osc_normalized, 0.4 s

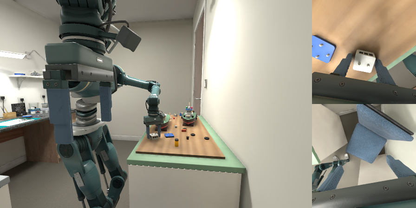R 355 -579 264, 0 0 -100, 0 -100 0, 110. L 384 1 32, 0 0 -100, -85 -52 -1, 59. Base. Camera 502 -806 330, -13 98 -13, 99 13 0

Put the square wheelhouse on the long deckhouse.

[0.000, 0.000, 0.000, 0.000, 0.000, 0.000, -1.00, 0.002, 0.001, -0.008, -0.003, 0.000, 0.000, 0.70, 0.000, 0.000, 0.000]
